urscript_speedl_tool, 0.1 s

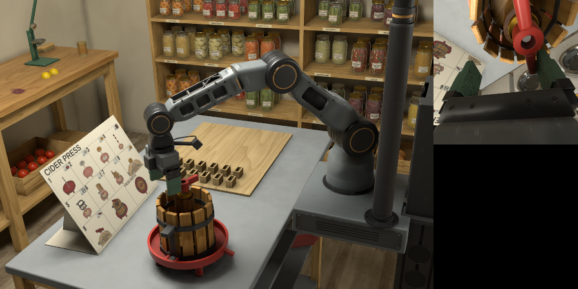R -177 721 1250, 0 100 0, 56 0 -83, 90. Base. Camera 971, -2 44 90, 100 5 0

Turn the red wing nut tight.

speedl(in_tool([0.030, -0.141, 0.011, 0.00, 0.02, -0.39]), a=5)
rq_move(11)
set_base([0.000, 0.000, 0.00])
